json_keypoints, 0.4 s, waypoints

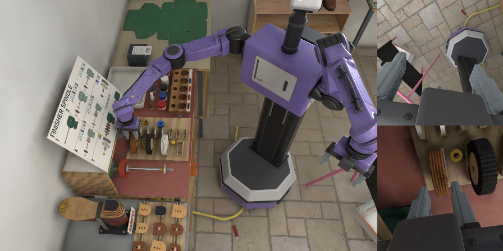R 645 -385 120, 0 0 -100, -64 76 0, 32. L 423 413 492, 0 0 -100, 0 -100 0, 94. Camera 1018 396 1347, -40 -42 -82, -69 73 -4
{"right": {"points": [645.3, -385.0, 240.2, 661.8, -404.8, 120.1, 628.2, -364.9, 120.3]}, "left": {"points": [422.9, 412.9, 612.4, 423.0, 355.9, 492.4, 423.0, 469.9, 492.4]}}

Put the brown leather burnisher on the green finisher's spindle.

{"right": {"points": [645.5, -385.4, 201.2, 662.2, -405.3, 81.2, 628.6, -365.3, 81.2]}, "left": {"points": [423.2, 412.9, 612.3, 423.3, 355.9, 492.3, 423.3, 469.9, 492.4]}}
